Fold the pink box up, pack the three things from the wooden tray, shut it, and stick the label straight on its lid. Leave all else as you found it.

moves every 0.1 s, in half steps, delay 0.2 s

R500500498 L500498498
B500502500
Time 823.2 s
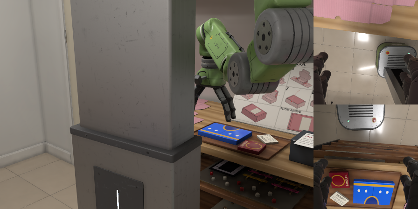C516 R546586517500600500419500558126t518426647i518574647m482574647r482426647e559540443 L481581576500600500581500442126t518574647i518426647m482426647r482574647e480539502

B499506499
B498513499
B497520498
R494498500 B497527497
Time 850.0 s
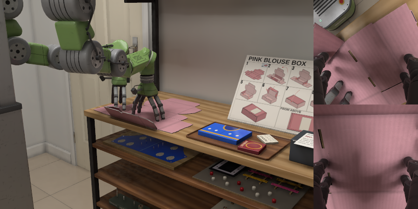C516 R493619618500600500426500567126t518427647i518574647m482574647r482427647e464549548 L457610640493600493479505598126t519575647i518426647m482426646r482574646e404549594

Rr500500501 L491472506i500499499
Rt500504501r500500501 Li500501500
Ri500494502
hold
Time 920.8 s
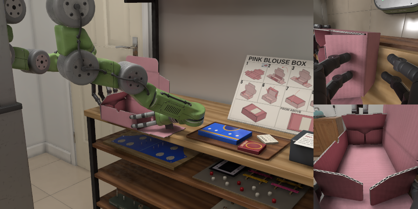C516 R492614594428524565567500574126t518420640i518581640m482580641r482419640e481557521 L449602627541582460436557552060t518542647i518466646m482469645r482537646e383553586

L505528486514500497500t500481496i500529491m500525493r500469491
L499530487521500502500t500497500i500495500m500494501r500504500
L492532490525500505500i500486503m500485503r500515503
L488534492528500509500i500481505m500479504
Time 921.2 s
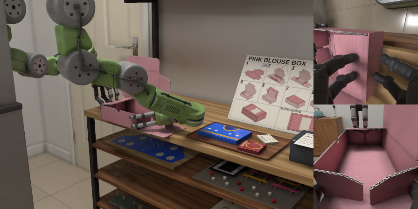C516 R492614594428524565567500574126t518420640i518581640m482581641r482419640e481557521 L451606625543584467438554556034t518528645i518478642m482480643r482518642e381557581

L490536490530498516500i500487504m500492501
L491536489532496520500i500495503m500499500
L490522493529496518500i500501501m500503500
Li500504501m500504500
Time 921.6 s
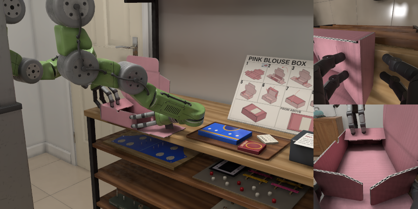C516 R492614594428524565567500574126t518420640i518582640m482581641r482419640e481557521 L450611624536592485433537565065t518536646i518455647m482461647r482535646e378561574

Li500507500
Li500508500m500505500
Li500509500m500505500
Li500510500m500505500
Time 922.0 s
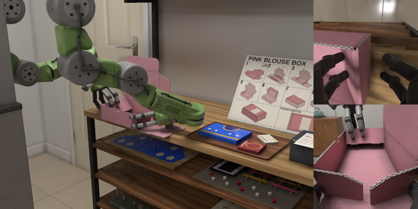C516 R492614594428524565567500574126t518420640i518582640m482581641r482419640e481557521 L449612624533594491431530566064t518536646i518456647m482462647r482535646e377561572

L495506497507498507500t500495500i500499499m500501500r500495500
L496508492518496517500i500497499m500499500
L496510488525494524500t500495500r500495500
L498512489527494528500t500495500r500495500
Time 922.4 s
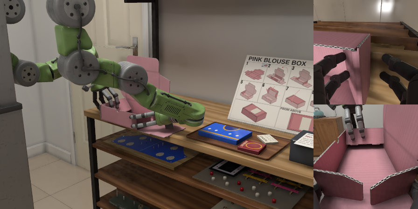C516 R492614594428524565567500574126t518420640i518582640m482581641r482419640e481557521 L449613623529596497429523567061t518533647i518456647m482462647r482532646e377562571

L497510493522494525500t500495500m500501500r500495500
Lt500495500m500501500r500495500
L493504503502498504500t500495500r500495500
L493504503498500499500t500495500m500501500r500495500
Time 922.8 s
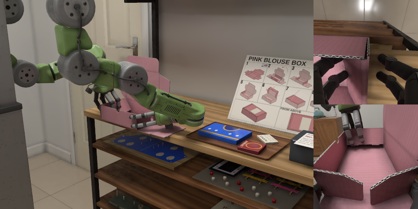C516 R492614594428524565567500574126t518420640i518582640m482581641r482419640e481557521 L449614622515598511425504566056t518527647i518454647m482460646r482527646e378562570

Rt499511504i500478508r500538509 L493504503497500498500t500495500i500501500m500501500r500495500
L494502501497502498500t500495500i500501500m500501500r500495500
L494502501497502498500t500495500i500501500m500501500r500495500
L494502501497500498500t500495500i500501500m500501500r500495500
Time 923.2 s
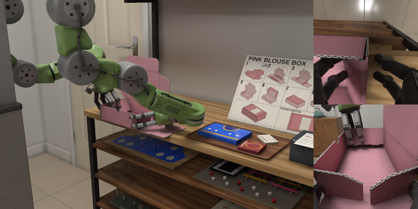C516 R492614594428524565567500574126t518420640i518582640m482581641r482419640e481557521 L449615622517598509426506567050t518520646i518454647m482459646r482521646e378562570

L494502501498500496500t500495500i500501500m500501500r500495500
L497500501496502495500t500495500i500501500m500501500r500495500
L497500501495502494500t500495500m500501500r500495500
L496500502493502493500i500501500r500495500
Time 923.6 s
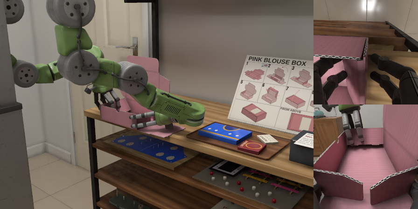C516 R492614594428524565567500575126t518420640i518582640m482581641r482419640e481557521 L449615622520598506426510567045t518514646i518453646m482458646r482515646e377562570

L496500502493502493500t500496498i500510500m500510500r500493497
L496500502495502494500t500497498i500511500r500494497
L496500502495502494500t500496498i500511499m500511499r500494497
L497498501492502490500t500496499i500508500m500509499
